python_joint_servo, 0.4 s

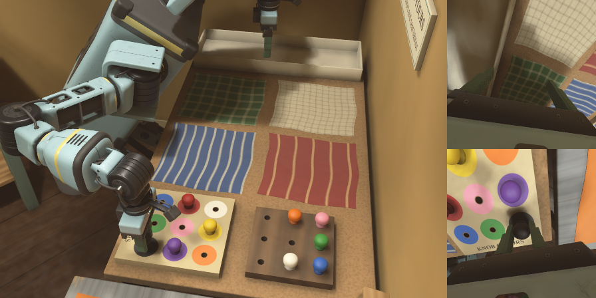R joints 115 137 -78 114 100 -90 -14, 141 -643 847, 1 1 -100, -15 -99 -1, 31. L joints 147 19 -85 104 113 -97 87, 431 29 962, 0 0 -100, 0 -100 0, 110. Torso joints 263. Base. Camera 346 -1299 1730, -3 74 -67, 100 3 -1
right.servo_j([2.005, 2.400, -1.370, 1.986, 1.739, -1.577, -0.253])
right.gripper.move(0.031)
left.servo_j([2.574, 0.329, -1.478, 1.809, 1.973, -1.687, 1.521])
left.gripper.move(0.110)
torso.move(0.263)
base.move(0.000, 0.000, 0.000)

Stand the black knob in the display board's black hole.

right.servo_j([2.007, 2.401, -1.382, 1.989, 1.733, -1.565, -0.253])
right.gripper.move(0.026)
